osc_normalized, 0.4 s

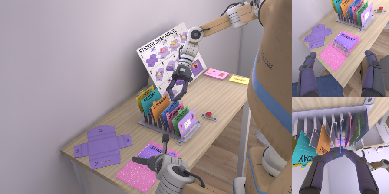R 359 -346 122, 30 72 -62, -84 51 19, 0, tips 0 -6 145, 0 6 145. L 405 16 121, 27 -75 -60, -96 -18 -21, 126, tips 0 75 146, 0 -74 147. Base. Camera 293 706 820, 15 -83 -54, -99 -11 -10

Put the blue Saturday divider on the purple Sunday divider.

[0.082, -0.050, 0.374, 0.231, -0.061, -0.047, 1.00, 0.000, 0.000, 0.000, 0.000, 0.000, 0.000, 0.000, 0.000, 0.000, 0.000, 0.000, 0.000, -1.00, 0.000, 0.000, 0.000, 0.000, 0.000, 0.000, 0.000, 0.000, 0.000]
